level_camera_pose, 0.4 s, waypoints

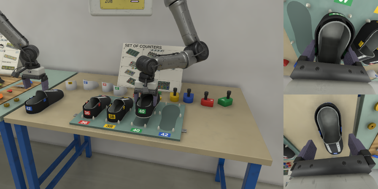R -535 419 1059, 0 100 0, -97 0 24, 94. L 26 431 928, 0 100 0, -97 0 24, 75. Base. Camera 538, 1 39 92, 100 -2 0
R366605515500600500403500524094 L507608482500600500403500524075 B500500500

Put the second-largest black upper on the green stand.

L503614483500600500403500524065
